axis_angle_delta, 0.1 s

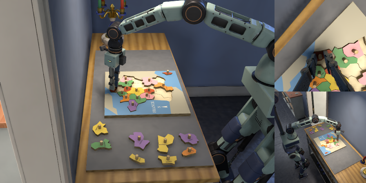R 676 -225 855, 4 -3 -100, -51 -86 0, 24. Base. Camera 681 1034 1650, -8 -83 -55, -100 8 3

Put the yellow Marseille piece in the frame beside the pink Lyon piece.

position: 0.0 0.0 1.0
